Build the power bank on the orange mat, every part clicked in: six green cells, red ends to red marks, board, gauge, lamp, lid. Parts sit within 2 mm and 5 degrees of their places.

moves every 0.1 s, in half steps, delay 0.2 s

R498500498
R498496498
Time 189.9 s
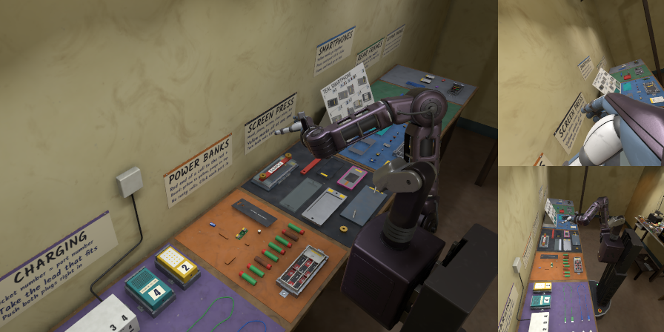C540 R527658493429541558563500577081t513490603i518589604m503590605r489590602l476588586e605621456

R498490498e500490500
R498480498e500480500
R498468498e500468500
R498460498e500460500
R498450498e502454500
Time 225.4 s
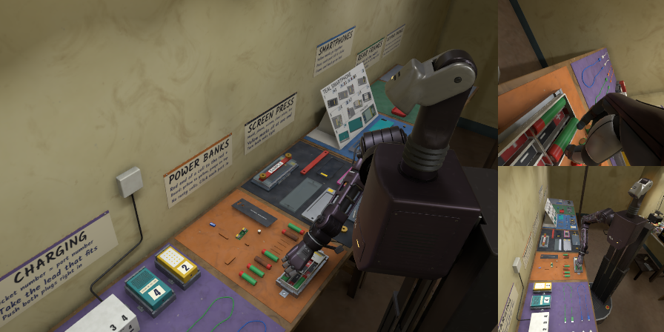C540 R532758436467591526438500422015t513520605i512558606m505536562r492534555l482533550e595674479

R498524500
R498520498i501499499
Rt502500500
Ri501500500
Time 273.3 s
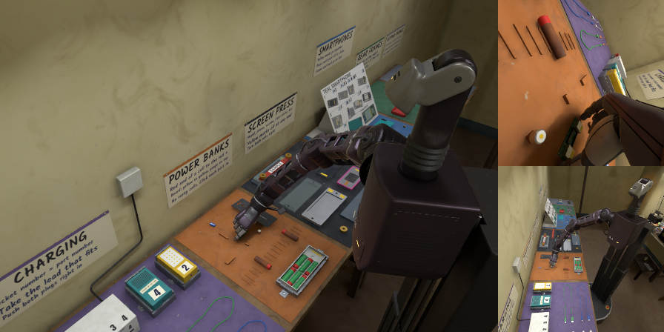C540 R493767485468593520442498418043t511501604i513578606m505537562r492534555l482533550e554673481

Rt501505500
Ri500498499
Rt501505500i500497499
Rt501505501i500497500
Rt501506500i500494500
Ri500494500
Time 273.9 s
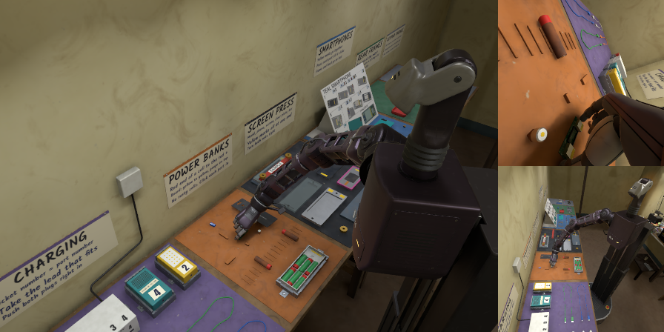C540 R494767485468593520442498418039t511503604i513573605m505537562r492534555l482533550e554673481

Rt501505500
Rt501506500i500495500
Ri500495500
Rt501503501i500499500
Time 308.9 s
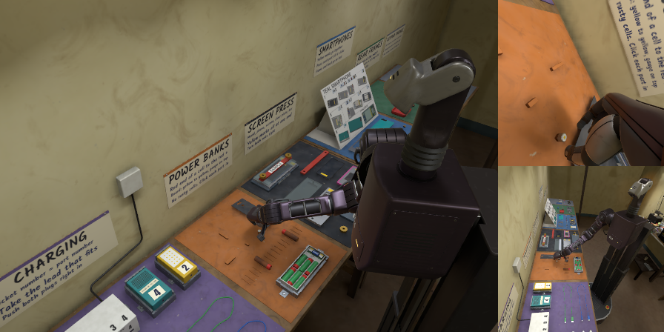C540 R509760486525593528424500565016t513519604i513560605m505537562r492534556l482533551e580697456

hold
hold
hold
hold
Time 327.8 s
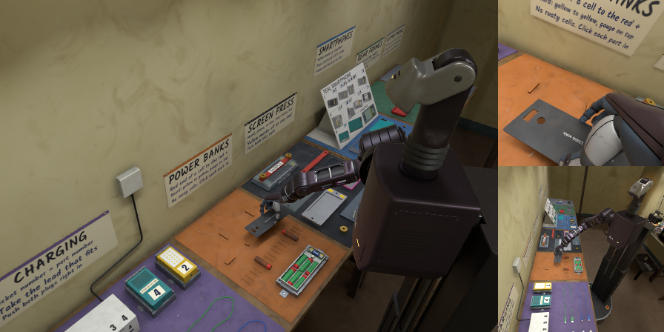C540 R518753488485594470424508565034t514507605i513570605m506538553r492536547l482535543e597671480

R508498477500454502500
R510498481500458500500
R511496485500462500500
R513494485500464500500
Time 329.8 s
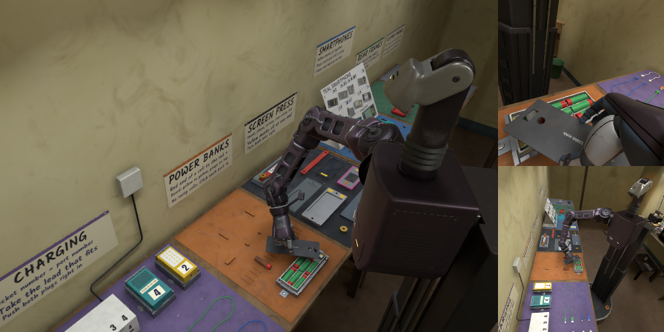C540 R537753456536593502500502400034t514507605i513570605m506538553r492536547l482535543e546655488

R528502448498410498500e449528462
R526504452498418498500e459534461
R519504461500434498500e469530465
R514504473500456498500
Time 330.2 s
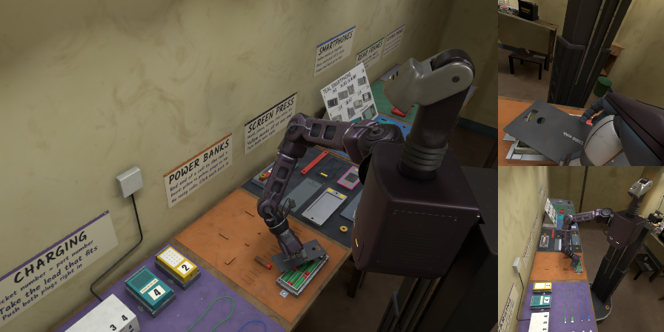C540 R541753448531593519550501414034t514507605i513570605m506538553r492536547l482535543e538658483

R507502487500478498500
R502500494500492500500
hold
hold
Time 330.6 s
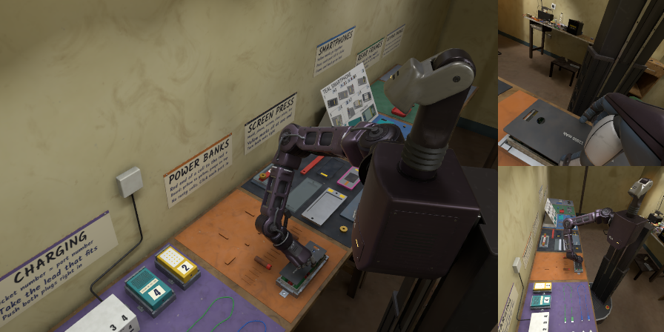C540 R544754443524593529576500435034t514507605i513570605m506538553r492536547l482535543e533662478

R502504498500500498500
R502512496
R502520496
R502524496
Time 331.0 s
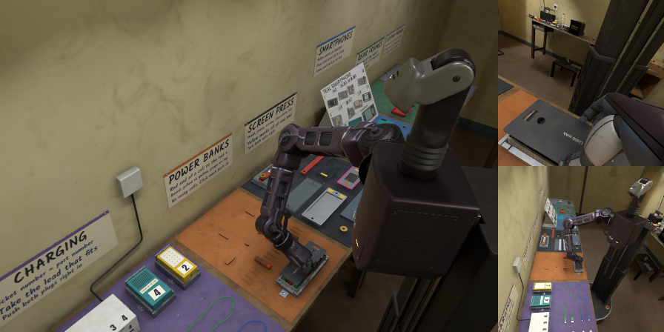C540 R544754443524593529576500436034t514507605i513570605m506538553r492536547l482535543e533662478

R502516498
hold
hold
R500500498
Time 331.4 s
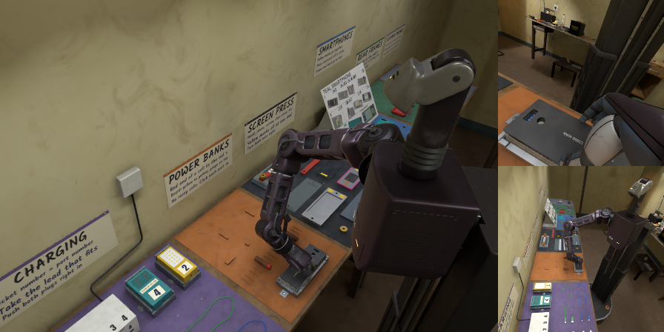C540 R544758443525592529577499436034t514507605i513570605m506538553r492536547l482535543e532665476

hold
Rt500516499i501484499
Rt499507500i500494500m500499504r500499503l501499503
Rt499497500i500505500m500500505l501497504
Rt499493500i500508500m500498507r500499507l500499504
Rt499492500i500510500m500499506l500499502
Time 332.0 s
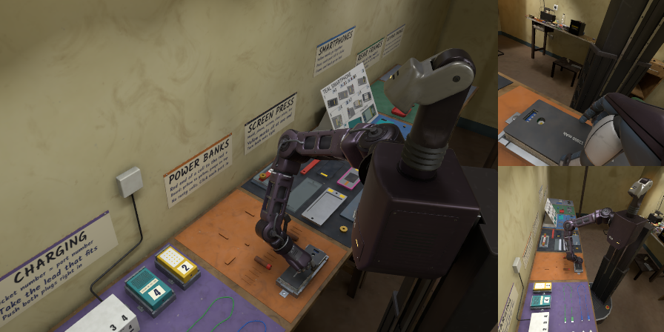C540 R544759443525593529577500436034t514507605i512570606m506537554r492535548l482535543e532665476

Ri500506500m500500505l500500501
Rt500498500i500501500l500500501
Rr500500501l500500501
Rl500500501
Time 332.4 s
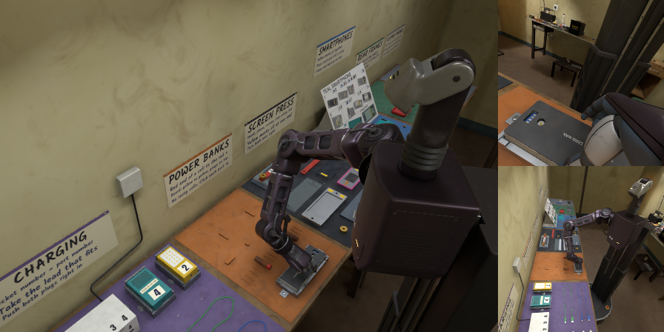C540 R544759443525593529577500436046t512500605i512579606m506536562r492534555l482533547e532665476

Rl500500501
R500496498l500500501
R500490498498500504500l500500501
R502484500485500513500
R504480504468502528500
R506482506459502537500
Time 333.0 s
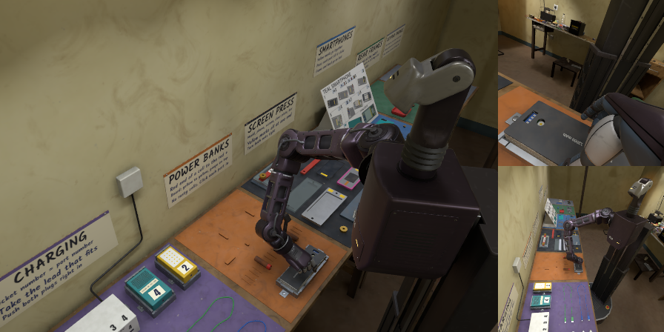C540 R544758443523593528577500436045t513500605i512578606m506537563r492534555l482533549e534664478

R506486506461502535500
R504492502472500524500
hold
R498498496496500504500
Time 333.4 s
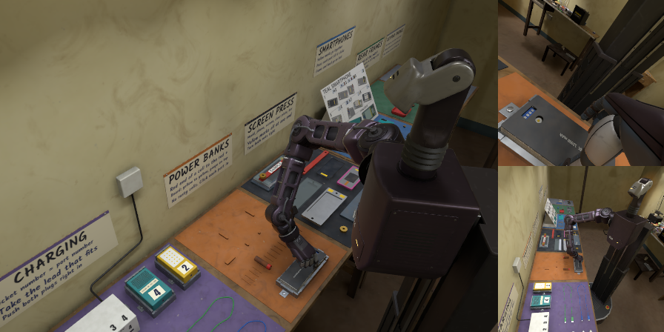C540 R544755443505600506576500435045t513500605i512578606m506537563r492534555l482533549e544659486

hold
hold
R502500500t500504500i500495500
R502502500t500510500i500489500
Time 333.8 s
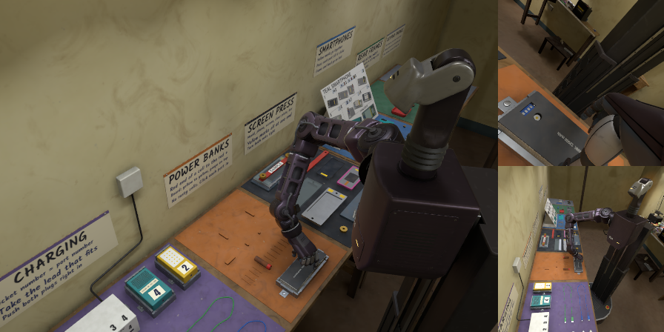C540 R544754443500600500576500435045t513500605i512578606m506537563r492534555l482533549e547658487

R502504498
R500504498t500509500i500496500
R500504498i500496500
R500506498t500500499i500495500m500500499
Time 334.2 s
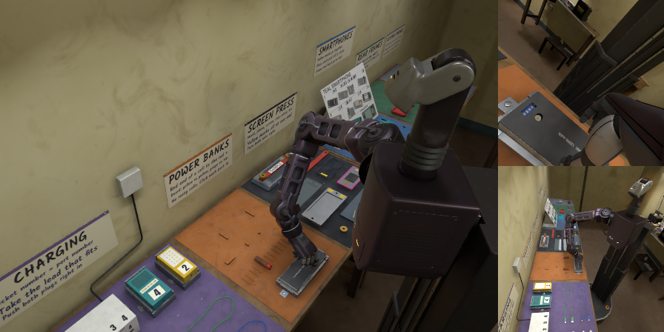C540 R544755443500600500576500435033t513507605i512569606m506537563r492534555l482533549e547658487

R500506498t500500499i500497500
R500506498t500502499i500497499
R500504498t500502500i500501500
R500504498i500501500
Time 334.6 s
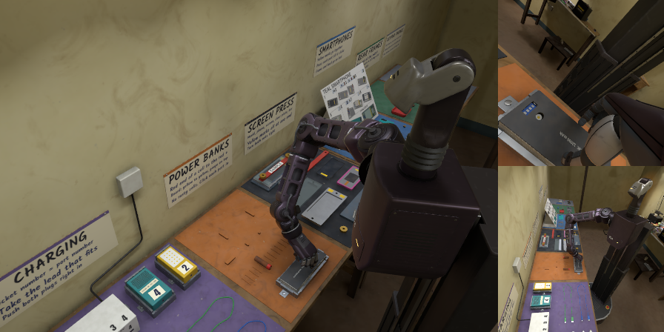C540 R544756443500600500576500435028t512511604i512565606m506537562r492534555l482533549e547659487

R500504498m500500501
R500506498
R500510498
R500514500
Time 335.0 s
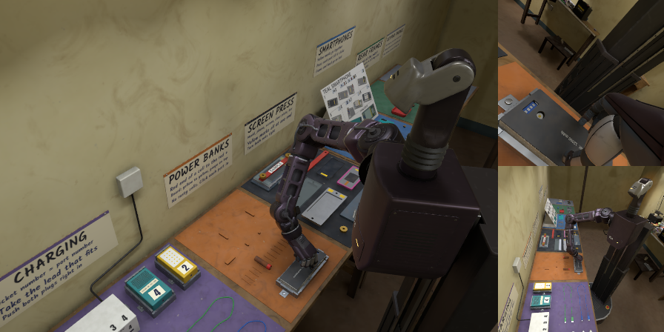C540 R544757443500600500576500435026t513513604i512565605m506537562r492534555l482533549e547659487

R500520500
R500522498
R500522498
R500522500
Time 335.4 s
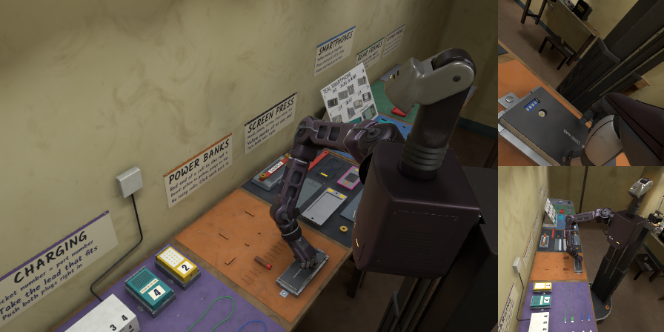C540 R544759443501600500576500435026t513512604i512565605m506537563r492534555l482533549e546661486

Rt500502500
R498518502t500503501i500502501
R498504502
R498488500t499503501i500503501
R500476500t500503500
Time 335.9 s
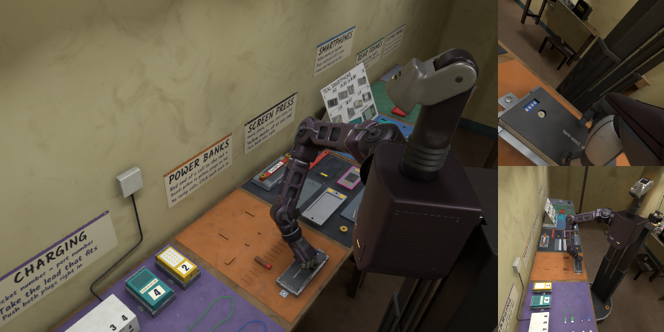C540 R544759443501600500576500435027t513512604i512565605m506537563r492534555l482533549e546661486

R500466498t500501500i500501500
R502474496t500499500i500499500
hold
hold
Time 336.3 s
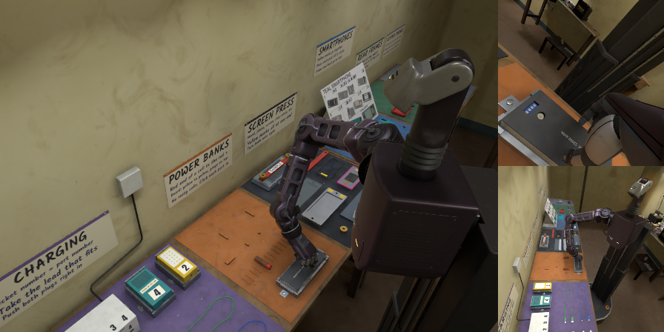C540 R544755444500600500576500435025t512515605i512567606m506537563r492534555l482533549e548658488

hold
R500490500t500495500i500505500
R500478498500498502500t500485500i500515500
R504458500496498504500
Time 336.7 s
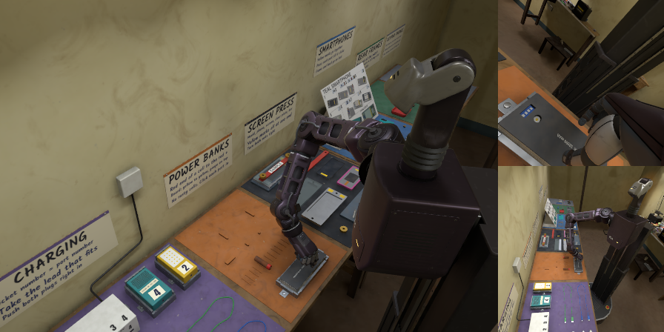C540 R544754443500600500576500435026t512513605i512566606m506537563r492534555l482533549e548658488

R510444503489500509500i500509499
R523434510476502520500
R535434517466500529500
R544440521457500537500
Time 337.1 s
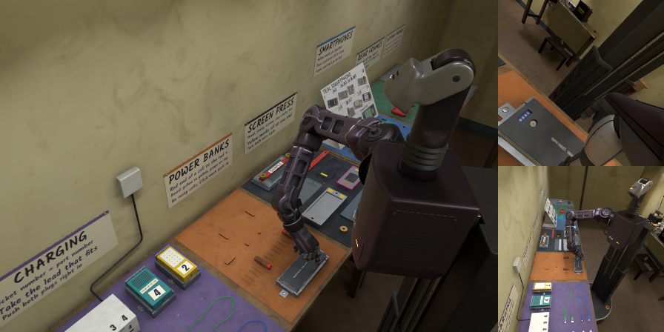C540 R545747444498600497576500435046t512500605i512580606m506537563r492534555l482533549e552653491

R546448522455500539500
R535462517463500533500
R521476510474500522500
R508488503487500511500
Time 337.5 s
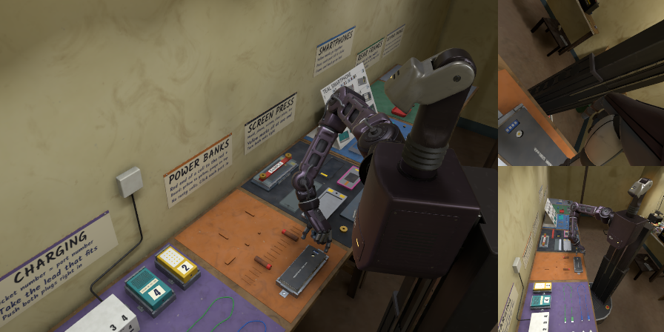C540 R553734447474592470576500435048t512498605i512580605m506537563r492534555l482533549e576639497

hold
hold
hold
hold
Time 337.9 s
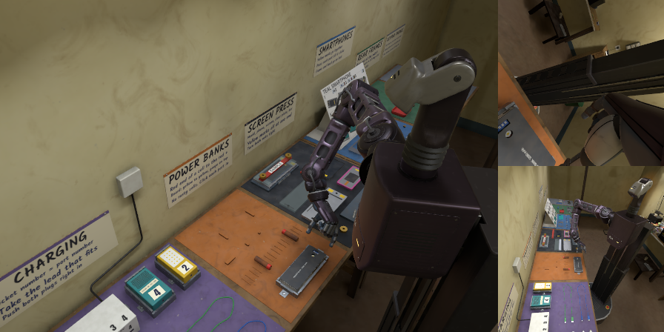C540 R554732448467587462576500435048t512498605i512580605m506537563r492534555l482533549e578637497

hold
hold
hold
hold
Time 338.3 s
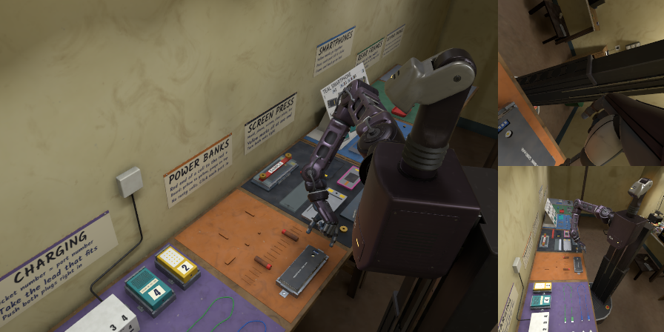C540 R554732448467587462576500435048t512498605i512580605m506537563r492534555l482533549e578637497

hold
hold
hold
hold
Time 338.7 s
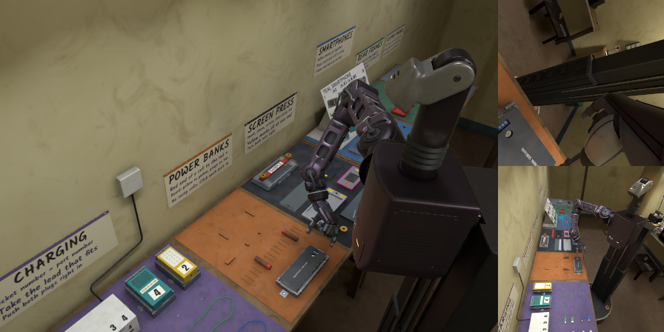C540 R554732448467587462576500435048t512498605i512580605m506537563r492534555l482533549e578637497

done
